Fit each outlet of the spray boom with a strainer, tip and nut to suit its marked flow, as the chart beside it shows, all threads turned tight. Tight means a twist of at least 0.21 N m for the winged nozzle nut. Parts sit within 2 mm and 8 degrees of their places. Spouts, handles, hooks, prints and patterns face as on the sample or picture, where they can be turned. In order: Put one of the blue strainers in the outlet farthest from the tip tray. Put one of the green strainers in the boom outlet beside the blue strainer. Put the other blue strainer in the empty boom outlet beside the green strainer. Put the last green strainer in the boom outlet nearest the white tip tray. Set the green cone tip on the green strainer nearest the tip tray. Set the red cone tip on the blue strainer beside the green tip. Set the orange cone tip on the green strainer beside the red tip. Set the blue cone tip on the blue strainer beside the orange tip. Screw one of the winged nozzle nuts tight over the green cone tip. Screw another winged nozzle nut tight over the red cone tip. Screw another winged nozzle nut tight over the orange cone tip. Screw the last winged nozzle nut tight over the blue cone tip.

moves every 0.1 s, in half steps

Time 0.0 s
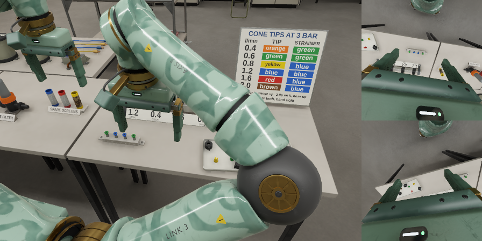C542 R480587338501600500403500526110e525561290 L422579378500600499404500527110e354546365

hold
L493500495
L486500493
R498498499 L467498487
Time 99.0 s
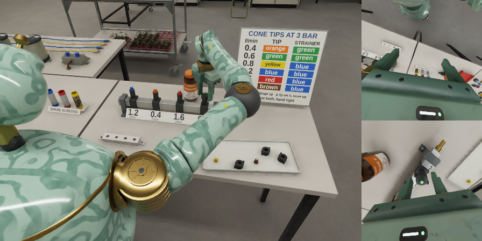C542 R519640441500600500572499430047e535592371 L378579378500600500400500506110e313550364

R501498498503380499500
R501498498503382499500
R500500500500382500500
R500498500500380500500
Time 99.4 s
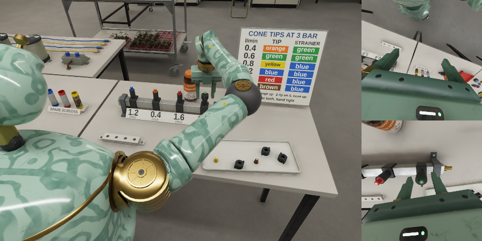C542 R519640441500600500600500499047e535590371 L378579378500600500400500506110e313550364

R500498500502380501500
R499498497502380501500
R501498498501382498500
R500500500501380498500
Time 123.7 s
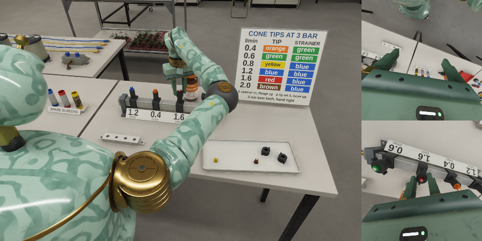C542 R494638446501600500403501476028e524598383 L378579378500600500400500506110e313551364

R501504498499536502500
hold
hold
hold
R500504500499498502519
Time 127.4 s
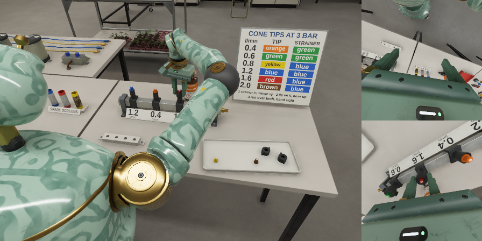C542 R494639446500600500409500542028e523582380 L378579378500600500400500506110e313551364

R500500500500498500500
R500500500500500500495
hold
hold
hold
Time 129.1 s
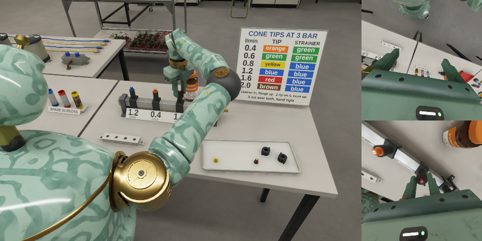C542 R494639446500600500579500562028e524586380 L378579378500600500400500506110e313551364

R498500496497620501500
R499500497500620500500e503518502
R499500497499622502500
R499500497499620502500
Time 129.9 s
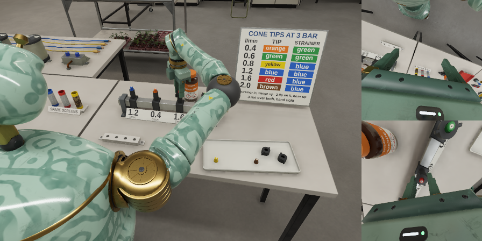C542 R494640446500600500534500406028e524592381 L378579378500600500400500506110e313550364

R499502497497620501500
R498502496497622501500
R498502496497622501500
R498502496497620501500
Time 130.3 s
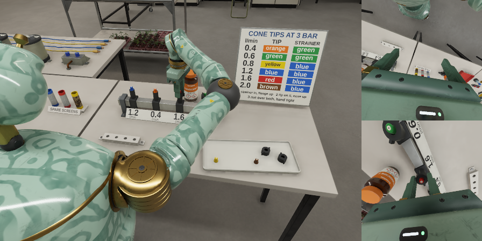C542 R494640446500600501448501414028e525596382 L378579378500600500400500506110e313550364

R498502496497620501500
R498502496497616501500
R498502496497590501500
R498502496499560502500
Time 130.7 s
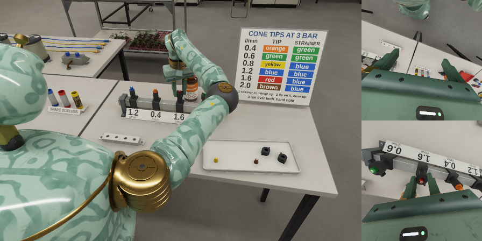C542 R494640446501600500403501477028e524599382 L378579378500600500400500506110e313550364

R498502496499530502500
R498502496499510502500
hold
hold
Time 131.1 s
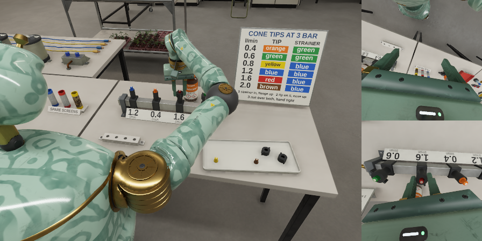C542 R494640446501600501400501491028e524599382 L378579378500600500400500506110e313550364

R498502496499496502519
R498502496499490502500
R499498497500466500500
R500498500500438500500
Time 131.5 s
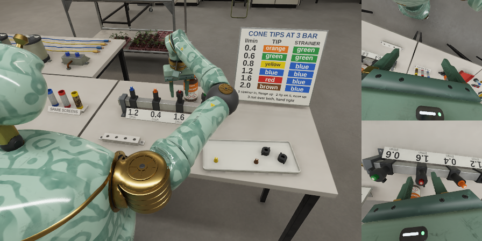C542 R494640446500600500402500480047e524599382 L378579378500600500400500506110e313550364

R500498500500410500500
R500498500500392500500
R500498500502384501500
R500498500502382501500
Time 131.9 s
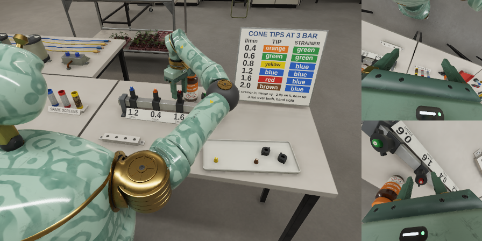C542 R494640446500600500441500419047e524596382 L378579378500600500400500506110e313550364

R503498499502382501500
R502498501502382501500
R500498500502380501500
R498498499501382498500
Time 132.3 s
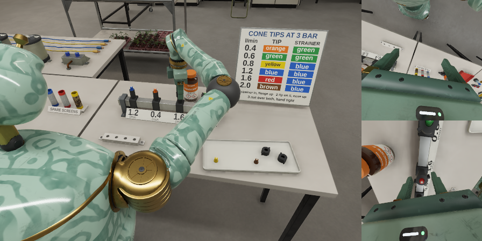C542 R494640446500600500525500403047e524592381 L378579378500600500400500506110e313550364

R499498497503382499500
R501500498502382501500
R503500499502380501500
R500498500500382500500
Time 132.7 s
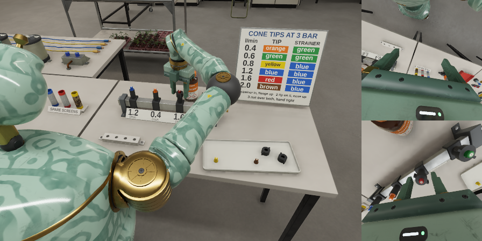C542 R494640446500600500590500457047e524589381 L378579378500600500400500506110e313550364

R498498499501382498500
R498498499503382499500
R500498500502380501500
R501498498500386500500
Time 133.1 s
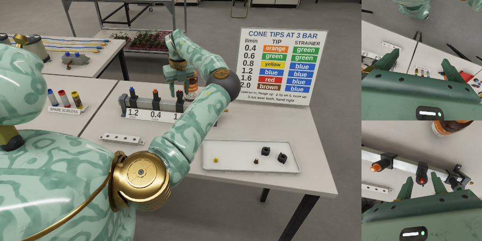C542 R494640446500600500591500542047e524587381 L378579378500600500400500506110e313550364

R500500500500412500500
R500498500502440501477
R501498498502464501500
R501498498500482500500
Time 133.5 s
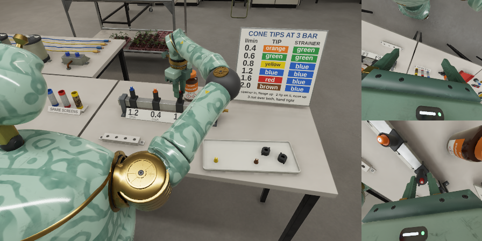C542 R494640446500600500560500580028e524586380 L378579378500600500400500506110e313550364

R501500498500492500500
hold
R500500500500500500495
hold
hold
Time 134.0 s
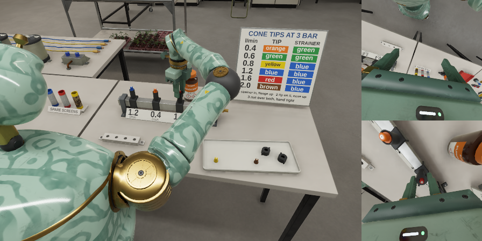C542 R494640446500600500557500582028e523586380 L378579378500600500400500506110e313550364

hold
R501500498500530500500
R500500500500564500500
R500500500498594499500
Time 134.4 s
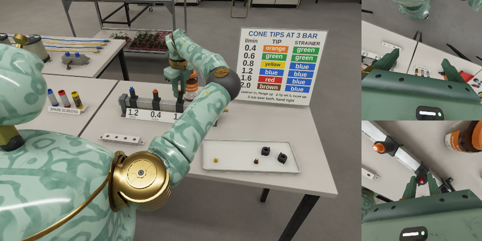C542 R494640446500600500579500561028e524586380 L378579378500600500400500506110e313550364

R500500500498612499500
R500500500498620499500
R500500500500620500500e502518504
R499500502500622500500
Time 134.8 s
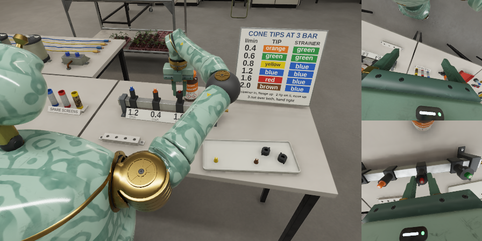C542 R494640446500600500598500479028e524589381 L378579378500600500400500506110e313550364

R499500502500622500500
R499500502500620500500
R499500502497620501500
R499500502497622501500
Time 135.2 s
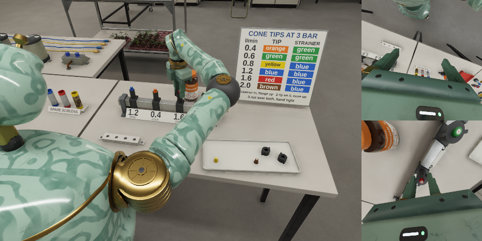C542 R494640446500600500545500410028e524592381 L378579378500600500400500506110e313550364

R499500502498622499500
R499500502498620499500
R497500501498622499500
R497500501500622500500
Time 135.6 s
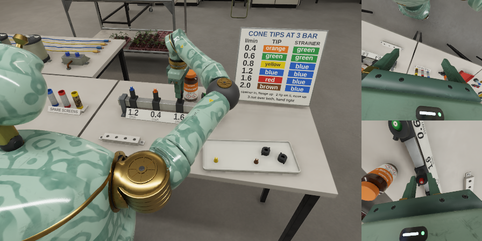C542 R494640446501600500458500409028e524595382 L379579378500600500400500506110e313550364

R497500501500620500500
R497500501499622502500
R497500501499616502500
R497500501499592502500
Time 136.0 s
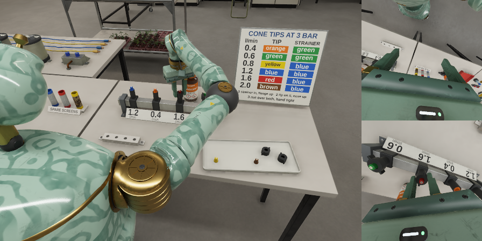C542 R494640446501600500407501464028e524598382 L378579378500600500400500506110e313550364

R497500501499564502500
R497500501500532500500
R497500501500510500500
hold
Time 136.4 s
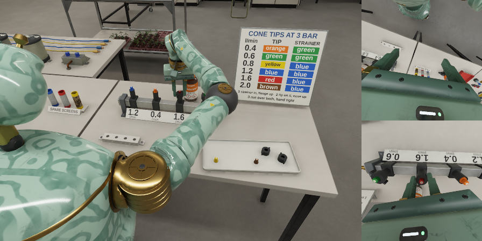C542 R494640446501600500400501493028e524599383 L379579378500600500400500506110e313550364

hold
R497500501499496502519
R499500502499488502500
R499500502502466501500
R498498499502438501500
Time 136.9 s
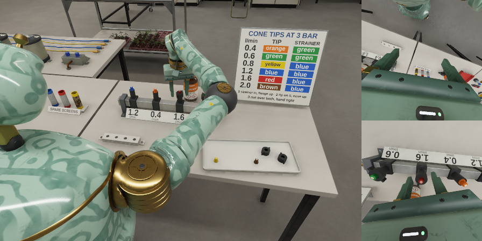C542 R494640447500600500402500482047e524599383 L378579378500600500400500506110e313550364

R501498496502410501500
R502498497500390500500
R501498498503382499500
R498500499502380501500
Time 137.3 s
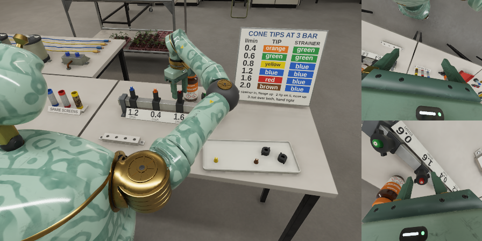C542 R494640446500600500441500419047e524596382 L378579378500600500400500506110e313550364

R501498498500382500500
R501498498500382500500
R500498500502380501500
R498498499502380501500
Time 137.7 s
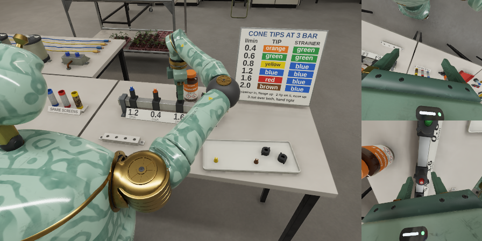C542 R494640446500600499524499403047e524592381 L378579378500600500400500506110e313550364

R498498499503380499500
R501500498503386499500
R501498498502410501500
R500498500500438500473
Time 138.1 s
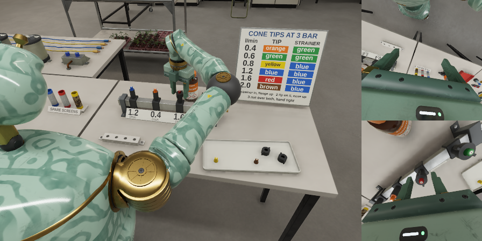C542 R494640446500600500583500444047e524590381 L378579378500600500400500506110e313550364

R500498500500464500500
R498498499500482500500
hold
R499498497500498500500
